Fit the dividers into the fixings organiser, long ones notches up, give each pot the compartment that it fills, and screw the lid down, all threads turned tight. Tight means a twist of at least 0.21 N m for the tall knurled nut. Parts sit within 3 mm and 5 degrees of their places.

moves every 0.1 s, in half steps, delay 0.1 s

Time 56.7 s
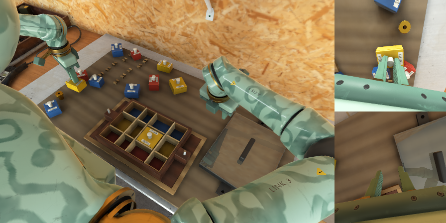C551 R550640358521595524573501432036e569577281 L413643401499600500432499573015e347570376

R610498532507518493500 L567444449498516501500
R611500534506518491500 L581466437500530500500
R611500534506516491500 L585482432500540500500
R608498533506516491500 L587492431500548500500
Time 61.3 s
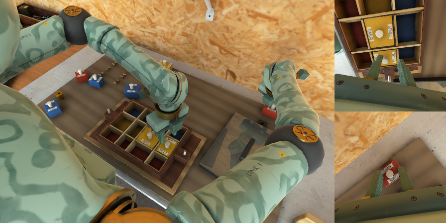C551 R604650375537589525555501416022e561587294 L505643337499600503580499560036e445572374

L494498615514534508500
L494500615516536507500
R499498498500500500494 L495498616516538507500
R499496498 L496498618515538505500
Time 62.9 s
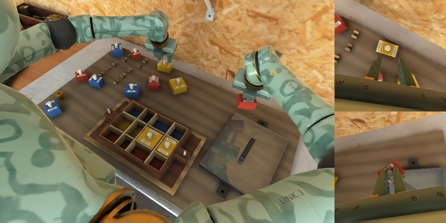C551 R570630368519589540590501456015e572576275 L502642432513591540594501466036e427585385

R391500477501422502500 L503510519
R392500475499422503500 L502502506
R392500475498422501500 L500500500502500499500
R391498477500422500500 L500498500
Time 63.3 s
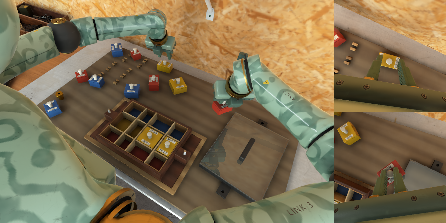C551 R548631363496589545600500509015e573576270 L502644438515590541593501464036e429586384

R391498477500422500500
R392498475501422502500
R391500474501422502500
R391500474500422500500
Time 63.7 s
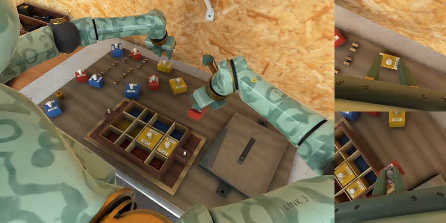C551 R524631357472590534576499565015e571577275 L502644438515590541593501464036e429586384

R394498474498422501500
R394498474498424501500e471490563
R396498473500424500500
R397498475500426500500
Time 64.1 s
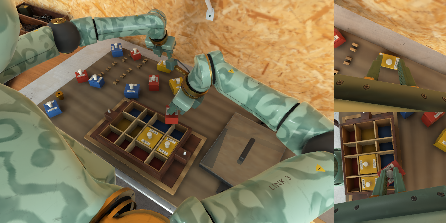C551 R504631353459590517537499593015e568576285 L502644438515590541593501464036e429586384

R399498474500426500500 L499500498
R397498475501426502500
R397498475501428502500
R397498475500432500500
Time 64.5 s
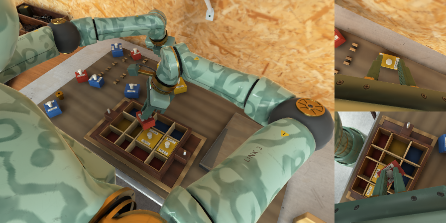C551 R481631347457590491477499597015e554574304 L502644438515590541593501464036e429586384

R397506475500446500500
R403514478500462500500
R430524483500480500500
R460528490501492502500
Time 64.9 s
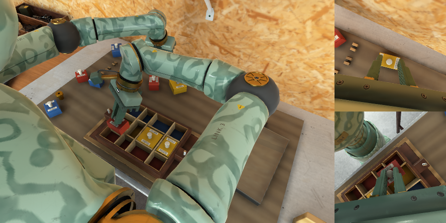C551 R462633343463590477447500585015e541574315 L502644438515590541593501464036e429586384

R485518495
R496506498
hold
hold
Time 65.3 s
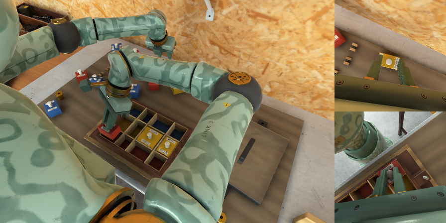C551 R457637342463590476444499583015e538577317 L502644438515590541593501464036e429586384

R501504502
R499510503
R498518501497500499500
R499526498
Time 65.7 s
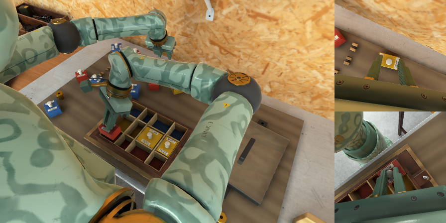C551 R457638342463590476444499583015e537578317 L502644438515590541593501464036e429586384

R499534498
R499536498
R499532498
R500526500
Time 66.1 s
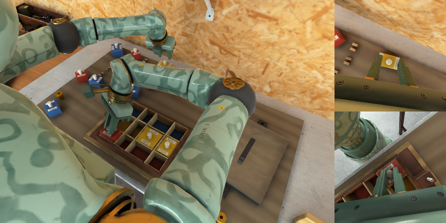C551 R457644342463590475444500583015e536582317 L502644438515590541593501464036e429586384

R500514500
R500506500
hold
hold
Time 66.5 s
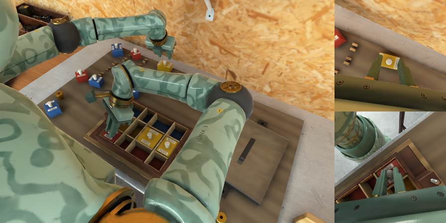C551 R457648342463590475444500583015e536584317 L502644438515590541593501464036e429586384

R499500498500500500515 L499514498
R499498498 L499528498
R500482500 L499536498
R502462499 L502530499
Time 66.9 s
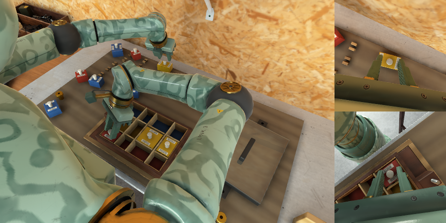C551 R457648342463590475444500583030e536584317 L502647438515590541593501464036e429588383

R511436495502500499500 L501520497
R526420488502500496500 L499508498500500500473
R553422479505500492500
R577440468507500489500 L500498500
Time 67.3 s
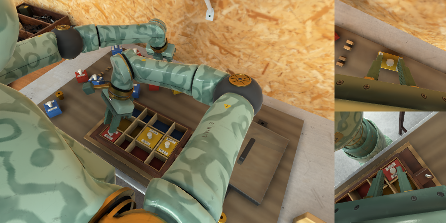C551 R459637341464590476444499583030e539576316 L502652438515590541593501464028e430590382

R594460462509500487500
R603476457509500487500
R606490455508500486500 L499498498502500499494
R607496456508500486500 L499496498
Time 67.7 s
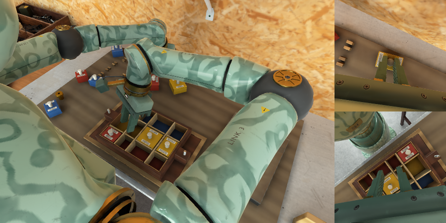C551 R477627334472594482444499583030e553566305 L502652438515590541593501464015e430590382

R607500456508500486500 L499482498500500500500
R606500455509498485500 L499462498
R606500455508498483500 L498436489e482464516
R606500455508500483500 L493420474e471454521
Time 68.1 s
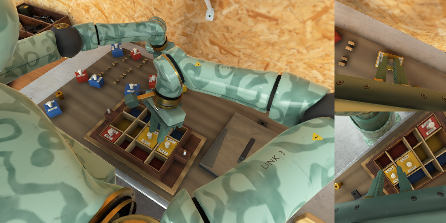C551 R499627325481597489444498583030e565561287 L502648438515590542593501464015e429589383

R609500455508500486500 L483424447500492500500
R608500453508500486500 L477442418500482500500
R608502453509500485500 L473466401499466503500
R607502456509500485500 L471484398498454501500
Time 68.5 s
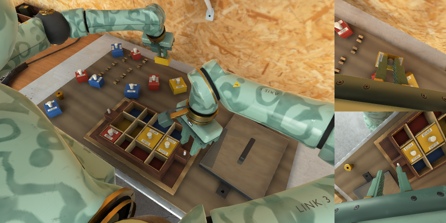C551 R521627316490599495444499583030e573559265 L500634428514589543595500469015e421580388

R604500458506500487500 L471494393498446501500
R595500459504500491500 L470498392498442501500e524460492
R574500468 L470500392498442501500
R550502478500500496500 L470500392499442503500
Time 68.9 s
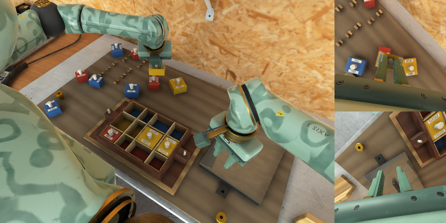C551 R542627308499600501444498583030e574561243 L494632407499589545600500504015e422574388

R526500488 L470498392499442503500
L469500390498442501500
L469498387498442501500
L469498387498442501500
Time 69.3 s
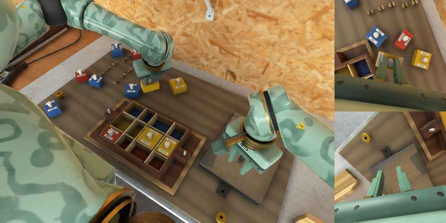C551 R549627305500600501444499583030e574563237 L488632385481589541590499543015e430564383

L470500389498440501500
L470502389498442501500
L471508393498450501500
L473516404500462500500
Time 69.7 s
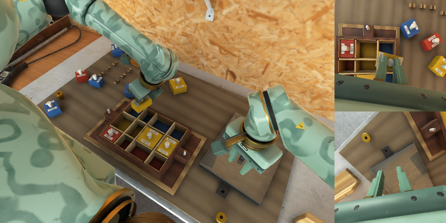C551 R549627305500600501444500583030e574563238 L482632363467590530565499576015e439554376

L481524432500476500500
L490528461
L497520483498496501500
hold
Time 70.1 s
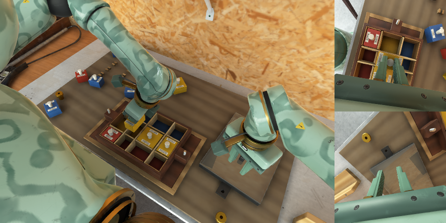C551 R549627305500600501444500583030e574563238 L477637348462590523551499586015e444553372

hold
hold
hold
L497504499
L497510499500498500500
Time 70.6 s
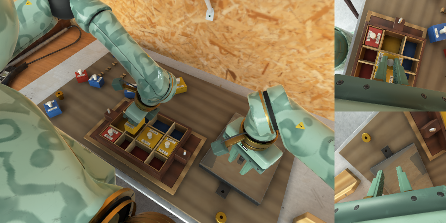C551 R549627305500600501444500583030e574563238 L477638348462590523550500587015e445554371

L498518501
L500526500
L499536498
L499538498
